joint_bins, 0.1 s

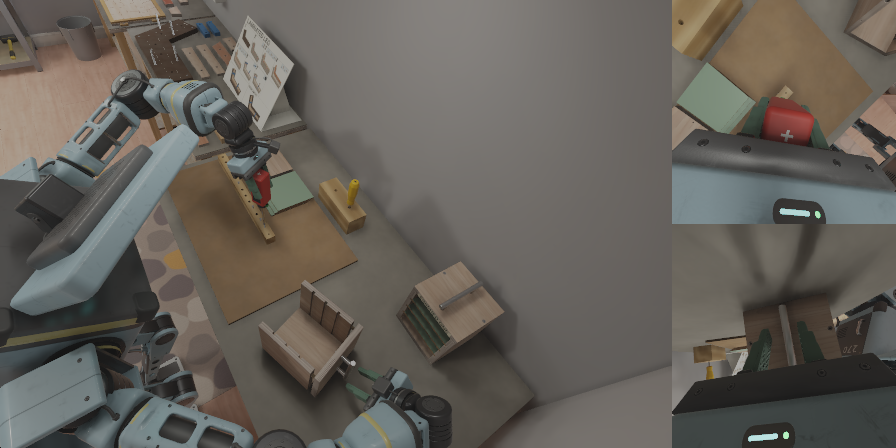R joints 129 54 -114 46 150 -104 61, 541 -436 72, -25 73 -64, -94 -33 0, 37. L joints 148 34 -94 96 110 -77 3, 548 93 223, 17 -30 -94, -87 -50 0, 42. Torso joints 297. Base. Camera 311 -527 944, 39 47 -79, 85 -52 11

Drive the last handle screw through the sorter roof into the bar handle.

128 128 128 128 128 128 128 86 129 127 129 125 129 125 127 74 128 128 128 128
